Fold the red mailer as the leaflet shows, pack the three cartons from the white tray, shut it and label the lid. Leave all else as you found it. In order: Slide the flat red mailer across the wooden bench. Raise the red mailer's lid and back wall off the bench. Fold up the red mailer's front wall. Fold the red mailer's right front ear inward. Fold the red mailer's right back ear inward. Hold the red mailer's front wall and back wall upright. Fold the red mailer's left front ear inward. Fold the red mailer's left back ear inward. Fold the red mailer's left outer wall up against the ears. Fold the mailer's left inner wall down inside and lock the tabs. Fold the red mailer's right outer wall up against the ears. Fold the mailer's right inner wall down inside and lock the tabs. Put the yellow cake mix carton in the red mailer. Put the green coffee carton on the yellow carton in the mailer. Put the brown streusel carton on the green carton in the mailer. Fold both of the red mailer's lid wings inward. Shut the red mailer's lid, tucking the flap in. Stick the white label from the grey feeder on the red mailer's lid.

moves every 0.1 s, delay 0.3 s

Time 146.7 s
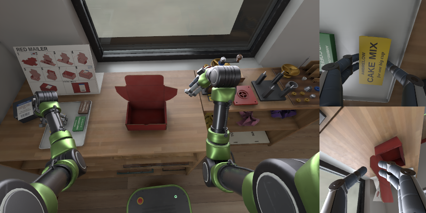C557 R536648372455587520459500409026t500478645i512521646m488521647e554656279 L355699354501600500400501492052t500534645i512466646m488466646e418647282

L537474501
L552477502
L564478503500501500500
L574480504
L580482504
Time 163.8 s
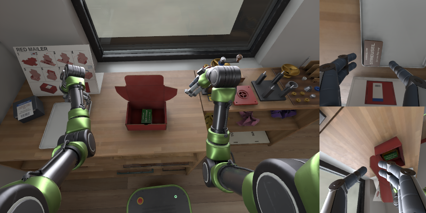C557 R536648372455587520459500409026t500478645i512521646m488521647e553656279 L383692381500600500400500498074t500546645i512455647m488455647e426639299

L500508499
L497502498
L493500497
L490500497
L489500497
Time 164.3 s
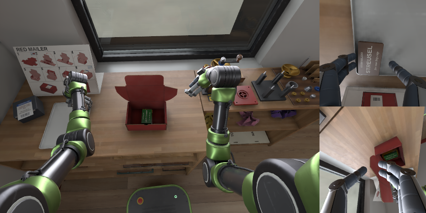C557 R536648372455587520459500409026t500478645i512521646m488521647e553656279 L382700381500600500400500498074t500546645i512455647m488455647e425638299

L489500496
L490499496
L494499497
hold
L502500499
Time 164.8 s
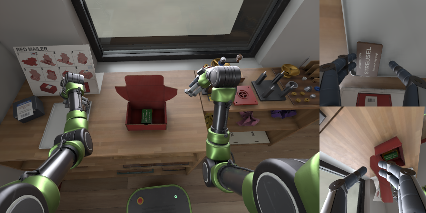C557 R536648372455587520459500409026t500478645i512521646m488521647e553656279 L377700380500600500400500498075t500546645i512455647m488454647e424638299

L505501499
L506504499
L504506499
L502505499
L501503499t500496500i500504500m500504500
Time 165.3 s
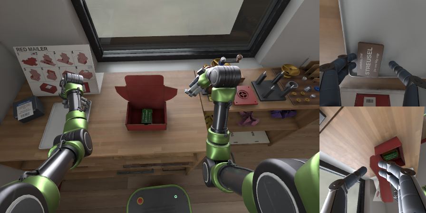C557 R536648372455587520459500409026t500478645i512521646m488521647e553656279 L378701380500600500400500498075t500546645i512455647m488454647e424638298

Lt500488500i500512500m500512500
Lt500488500i500512500
Lt500488500i500512500m500512500
Lt500497500i500507500
Lt500497499i500502499m500502499
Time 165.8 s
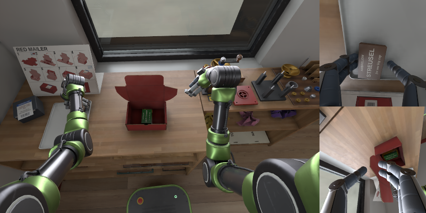C557 R536648372455587520459500409026t500478645i512521646m488521647e553656279 L379702380500600500400500498058t500537646i512463647m488462647e424638298

Lt500493498i500504499m500504499
Lt500489498i500506499m500506499
L500500499
Lt500490498i500508499m500508499
Li500509499
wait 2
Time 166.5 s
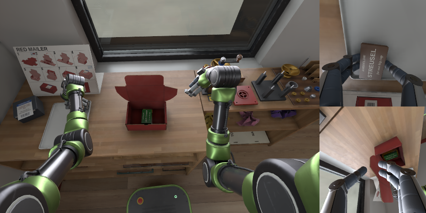C557 R536648372455587520459500409026t500478645i512521646m488521647e553656279 L379703380500600500400500498050t500533645i512466646m488465646e424638299

L501485499
L502471499
L506462498
L511464496
L523468490500499500500
L536470484
L552472478
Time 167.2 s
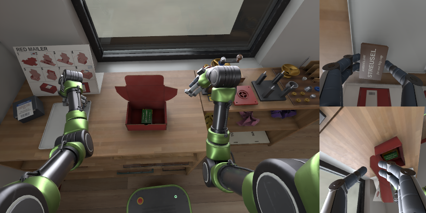C557 R536648372455587520459500409026t500478645i512521646m488521647e553656279 L380692379500600500400500498050t500533645i512466647m488465646e425639297

L563475474
L571478472
L574482473
L575486476
L576490480500500499500
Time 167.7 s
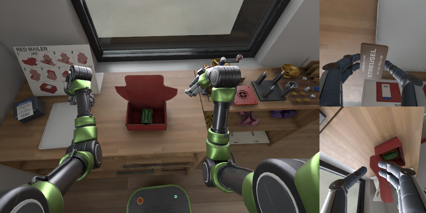C557 R536648372455587520459500409026t500478645i512521646m488521647e553656279 L402681371499600500400499497050t500533645i512466647m488465646e435647288

L576494486503503500500
L576497490507506501500
L577500493509507501500
L578501495509507500500
L577502496509507499500
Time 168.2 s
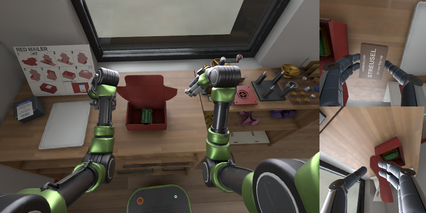C557 R536648372455587520459500409026t500478645i512521646m488521647e553656279 L438676363498600506400498501050t500533645i512466647m488465646e446652280

L573503497508506498500
L564505497506505497500
L554508498504503496500
L542523499499500496500
L532536500495497497500
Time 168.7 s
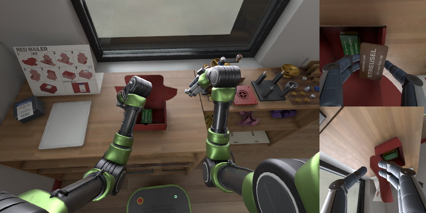C557 R536648372455587520459500409026t500478645i512521646m488521647e553656279 L467678362500599517400498509050t500533645i512466647m488465646e455653275

L519539500493495498500
L508532500493494499500
L502522499495495499500
L499514499497497499500t500493499i500507499m500506499
L499507499498498500500t500498500i500502500m500502500
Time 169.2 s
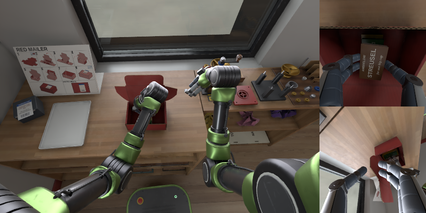C557 R536648372455587520459500409026t500478645i512521646m488521647e553656279 L480691362503599511400502505050t500533645i512466647m488465646e460651278

Lt500501500i500499500m500499500
Lt500502500i500498500m500498500
Lt500503500i500497500m500497500
L499500499t500504500i500496500m500496500
Lt500508500i500493500m500493500
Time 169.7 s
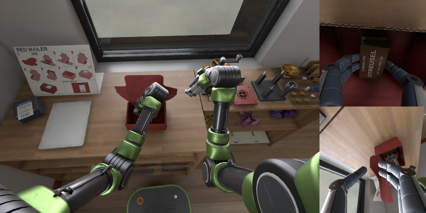C557 R536648372455587520459500409026t500478645i512521646m488521647e553656279 L481695362502600508400502502053t500535645i512465647m488464646e460650280

Li500495500m500496500
hold
hold
hold
hold
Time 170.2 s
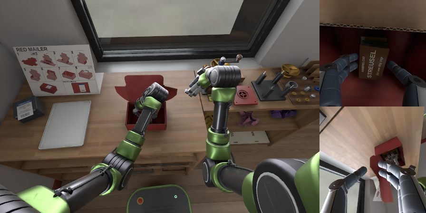C557 R536648372455587520459500409026t500478645i512521646m488521647e553656279 L480695362502600508400502502067t500543645i512458647m488458646e460650279

R478500507 L499489499503503499500
R458501516499500500500 L498477498506505499500
R451508523 L493462498509507499500
R459514524 L485453498509508499500t500495500i500504500m500504500
R471519516 L467448500509513499500t500488500i500512500m500512500
R479521507 L449448503508519498500t500488500i500512500m500512500
R485522501 L437449505508526497500t500488500i500512500m500512500
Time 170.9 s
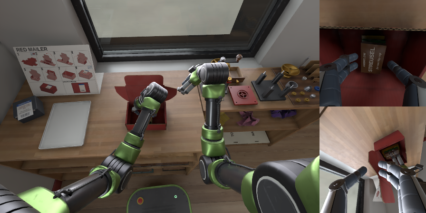C557 R523650378455587519459499409026t500478645i512521646m488521647e549654284 L479686362504599515400503508067t500543645i512458647m488458646e458652276

R489522499 L433450507508529496500t500496500i500503500m500504500
R494515499 L436453510509532496500t500496499i500503499m500503499
R497508499 L443457513510534496500t500498500i500503500m500503500
L452463514511535496500t500496500i500505500m500505500
L461470515511535496500t500497501
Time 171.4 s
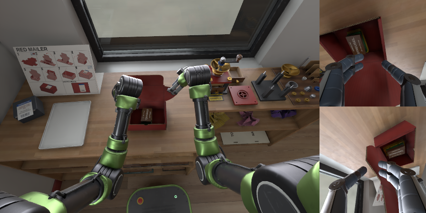C557 R516659381455587519459499409026t500478645i512521646m488521647e547655281 L457664365516596523409506541040t500529645i512471647m488471647e448655272

L470477517511534496500t500500501i500501500m500501500
L478483518511534496500t500496499i500504499m500503499
L489490520510530496500t500498500i500501500m500501500
L499497521508524497500t500495498i500504499m500504499
L512507522505514498500t500500501i500500501m500501501
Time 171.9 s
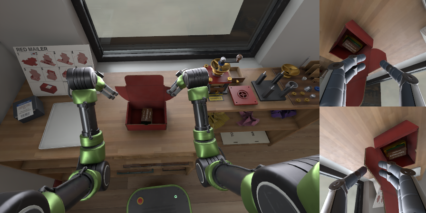C557 R515660381455587519459499409026t500478645i512521646m488521647e548655281 L439650372535590524442501582032t500525646i512476646m488476646e437653278

L523515521502507499500t500498500i500502500m500501500
L525519515t500502501i500499501m500499501
L521521507
L515522501i500499500
L510521499
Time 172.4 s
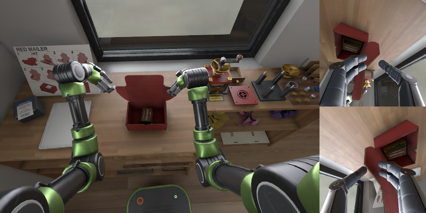C557 R515660381455587519459499409026t500478645i512521646m488521647e548655281 L442652381545587520467495594026t500522645i512478646m488478646e436651282

L506515499
hold
hold
hold
hold
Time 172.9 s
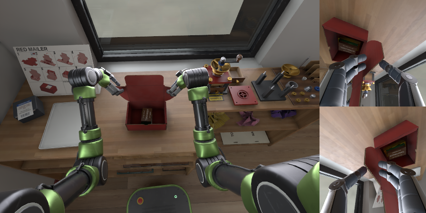C557 R515660381455587519459499409026t500478645i512521646m488521647e548655281 L447660383545587520467495594029t500523645i512478647m488477647e438652278

R501499498 L501499498
R501499497t500504500i500496500m500495500 L501499497t500496500i500504500m500505500
Lt500495500i500505500
Rt500505500i500496500m500495500 Lt500495500i500505500m500506500
Rt500505500i500496500m500494500 Lt500495500i500505500m500506500
Rt500505500i500496500m500495500 L500499499t500495500i500505500m500506500
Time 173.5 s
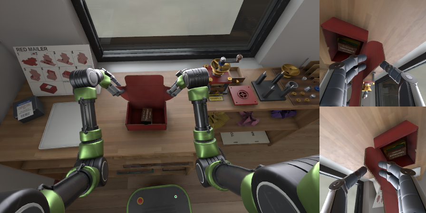C557 R515660381455587519459499409020t500481645i512518646m488518647e548655280 L447660382545587520466495594023t500521645i512480647m488480647e438652278

Rt500505500i500496500m500494500 Lt500495500i500505500m500506500
Rt500505500i500496500m500494500 Lt500499500i500505500m500501500
Rt500500501i500496500m500494500 Lt500501500i500505500m500500499
Rt500499500i500496500m500499499 Li500505500
Ri500495500m500500499 Li500505500
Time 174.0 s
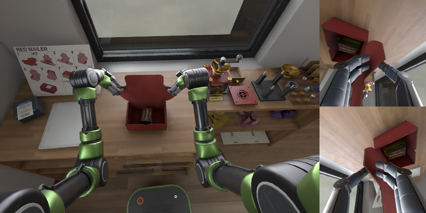C557 R515660381455587519459499409009t500487645i512514646m488512647e548655280 L447660382545587520467495594012t500515646i512486647m488486648e438652278

Ri500495500 Li500505500
Ri500495500 Lt500495498i500503499m500503499
Rt500505498i500498499m500495498 Lt500484493i500510495m500512496
Rt500515493i500491495m500487495 Lt500476488i500516491m500519492
Rt500524487i500485491m500481491 Lt500477488i500516491m500521490
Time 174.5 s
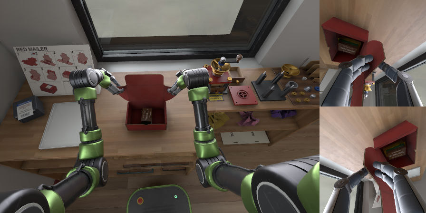C557 R515660381455587519459499409006t500486646i512506647m488511647e548655280 L447660382545587520466495594009t500516645i512494647m488486646e438652278

Rt500524486i500484491m500479489 Li500516491m500520490
R500499498500501501500t500522488m500479489 L500499498500499500500m500519491
R499499492498506502500 L499499492498492498500i500517491
R498500486496513503500 L499500486496485496500
R495501483495519505500 L500500481494478494500
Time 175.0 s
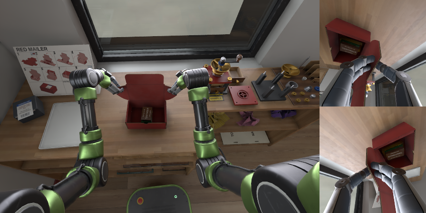C557 R515660381455587519459499409000t500491643i512503644m488509646e548655280 L447660382545587520467495594000t500509643i512497644m488490645e438652278

R494501483494523506500 L503500480492474493500
R491500485493525507500 L507500481492472492500
R490500486492526508500 L511500482491472491500
R487500488492526509500 L514500484491471490500
R485500490492526509500 L517500486491471489500t500481490i500517490m500515492
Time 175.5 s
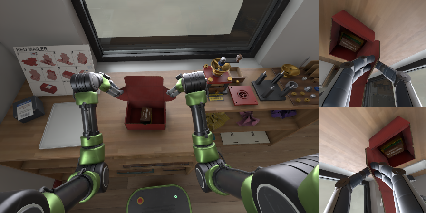C557 R514661375454586524440490421000t500491643i512503644m488509646e547657276 L447661376545586525443506582000t500509643i512497644m488491645e440655272

R483500492492525510500 L520500490491472489500
R482500494493524510500t500520489i500483490m500482490 L522501492492474489500i500519489m500513493
R483501494495521509500i500481489m500483491 L521502493494476489500
R486503493497518508500t500519490i500479488m500485492 L518504492496480490500t500482491i500522487m500512494
R491507485502511506500 L512508485501487493500
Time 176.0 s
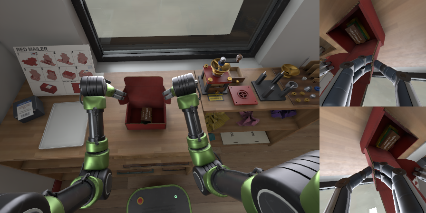C557 R508661371455583532417473452000t500492643i512506645m488506645e544656276 L453661371544583534416525548000t500508642i512495645m488494644e443655270

R495512478507505504500t500518491i500476486 L508513477506495497500t500483492i500525485m500510495
R497518472510500502500 L506518472510500499500
R497521471512499501500 L505522471512502500500
R498525473512498500500 L504526473512502500500
R499527476513498501500i500475485 L503528476513503500500i500526483
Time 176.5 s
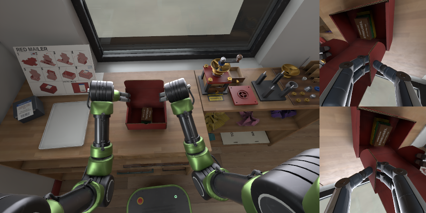C557 R505664366455578544411466470000t500492642i512508646m488505645e547658266 L457663365543578545410534527000t500508642i512493647m488495644e444658258

R501529479518496502500 L501530479518504498500
R502530482522495504500 L500532481522505497500
R502531484524494504500t500517493i500474484 L500532484524505497500t500485494i500527483
R501528487523494504500 L500530486523505497500
R500522490519495503500 L501523490519505498500
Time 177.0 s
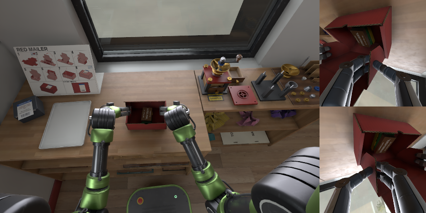C556 R506674357454566560412473462000t500493642i512508647m488505645e559659243 L457674356545565561411527536000t500507641i512493647m488494644e442659231

R500515493513496502500 L501516493514504498500t500486494i500527482m500512494
R499503498502498501500 L501504498502502500500
R499493501491500499500t500516493i500474483 L501494501491500501500
R498483505483502498500 L501484505482498502500
R498478507478502497500 L500480507478497503500t500486495i500528481
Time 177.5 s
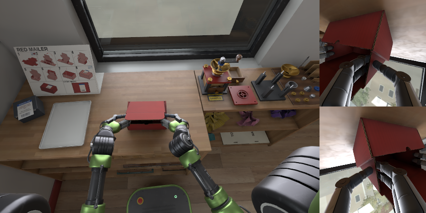C556 R506683353448544573415482450000t500493642i512507647m488506645e567656231 L457682352550543575414518548000t500507642i512494647m488493645e443656216

R498476510477502497500 L500477509477497503500
R499477510478502497500 L500478510478498503500
R499484507484501497500t500515493i500473482m500483491 L500485507485499502500t500487495i500529480
hold
hold
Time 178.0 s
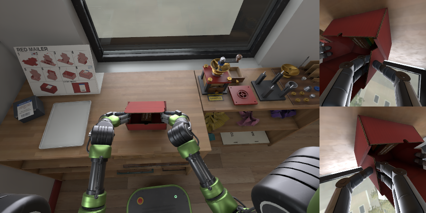C556 R507675356452562562413473459000t500493642i512507646m488507646e559659244 L456675355546563563411526538000t500507642i512493647m488493645e442659232

L501499498
Rt500514494
Lt500488495i500529479
Rt500511496i500479488m500487494 L500501500499500500500
Rt500504498i500492496m500496498
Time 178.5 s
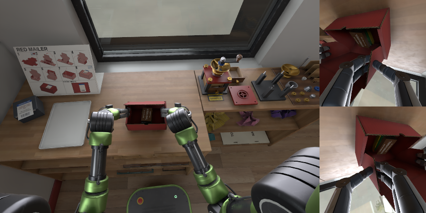C556 R507673357454569556412471463000t500493642i512507646m488507645e556659249 L456672356544569557411529535000t500507642i512494647m488493645e443660237

Rt500499500i500501500m500501500 Li500530478
Rt500498500i500502500m500502500
Rt500497500i500503499m500503499
Rt500496500i500504499m500504499
Rt500487502i500512500m500511501
Rt500485502i500510500 Lt500489496i500531477
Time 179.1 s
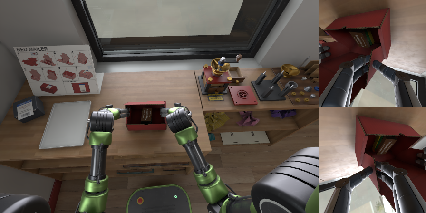C556 R507673357454569555412471463001t500491642i512510647m488509646e556659249 L456672356544569557411529534000t500507642i512494647m488493645e443660238

R500499499t500491502
Rt500498501i500503500
Rt500501501m500502500
hold
R500498498
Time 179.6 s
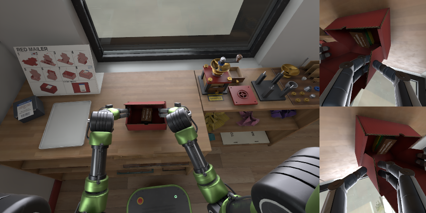C556 R506673357454570555412471463025t500478645i512520646m488520647e556660249 L456672356544569557411529534000t500507642i512494647m488493645e443660238

R501491492
R505483486t500495500i500505500m500505500
R516477482500500501500t500487500i500513500m500513500
R528476483498499503500t500480500i500520500m500520500
R539485495493495509500
R544496510488492515500
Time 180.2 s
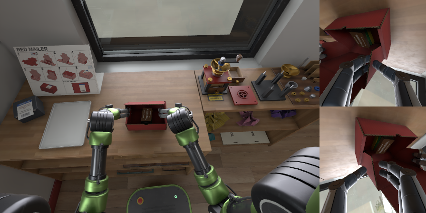C556 R509667353453569555412471463041t500470646i512528646m488528647e557659247 L456672356544569557411529534000t500507642i512494647m488493645e443660238

R542506526484489521500t500496500
R536512537481487524500i500502500
R519515549481487525500
R498516559482487524500
R476518562482487523500 Lt500490497m500511495
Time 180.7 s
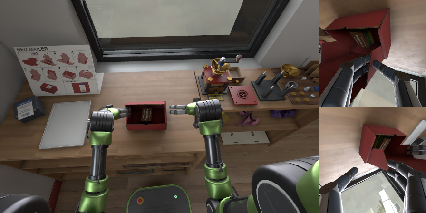C556 R524667358433565536426445461067t500457646i512541646m488541646e553660254 L456672356544569557411529534000t500507642i512494647m488493645e443660238

R460520559482488523500
R452520542485491518500
R448520521491494512500
R449518502
R452516492500499502500 Li500528481
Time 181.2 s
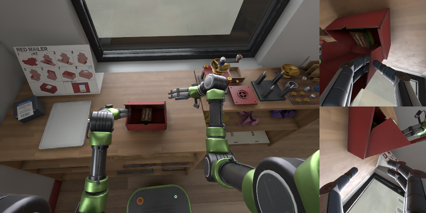C557 R515675382409542505459414469067t500457646i512542646m488541646e554653289 L456672356544569557411529534000t500507642i512494646m488493645e443659237

R461512489502499500500 Lt500495498i500515491m500505498
R471508489504499500500 Lt500500499i500499500m500499500
R483503492505499500500 Lt500502500i500499500m500498500
R492501494503499500500 L501500499t500503501i500498500m500498500
L500495495t500504501i500497500m500497500
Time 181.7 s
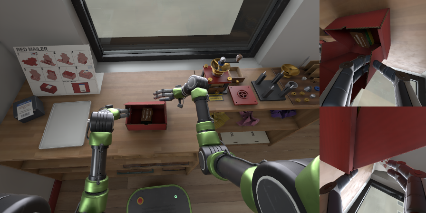C556 R495681381407537501464412468067t500457646i512542646m488541646e550653289 L456673356544569557411529534000t500508642i512492647m488491645e443660237

L499487490t500511501i500487499m500491500
L491479484t500514502m500490501
L480475480t500506502i500495500m500495501
L478475478500496495500t500508502i500493500m500492501
L485478478501488488500m500493501
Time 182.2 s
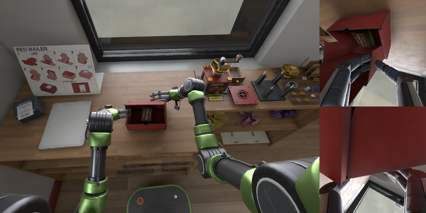C557 R494682380407537501464413466067t500457646i512542646m488541646e549653287 L455669353544569557411529534018t500518644i512482646m488484645e443659236

L495483477501481482500i500495500
L501485476502477479500
L503487476502476477500
L505489477501475476500
L505490480501475476500
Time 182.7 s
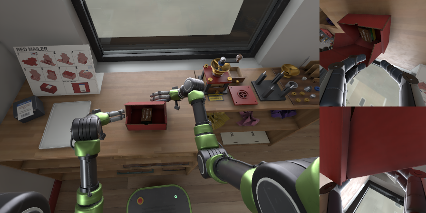C557 R494682380407537501464413466067t500457646i512542646m488541646e549653287 L450660344545560566412545518033t500526646i512476647m488476647e444658227

L506490485501475476500
L509489490502475477500
L514489495502475477500
L523489498502475476500
L532489500502475476500
